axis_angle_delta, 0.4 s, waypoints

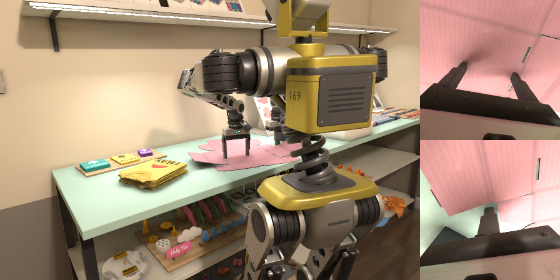R 583 -234 12, 0 0 -100, -1 100 0, 0. L 496 17 15, 0 0 -100, 0 100 0, 94. Base. Camera -636 446 387, 94 -26 -24, -27 -96 -4

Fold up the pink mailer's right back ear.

right position: 0.1 1.1 0.5; rotation: 0.79 0.48 0.38 0.1
left position: 0.0 0.1 -1.0; rotation: 0.90 -0.18 -0.40 0.1; gripper: 9.4
base: 0.0 0.0 0.0
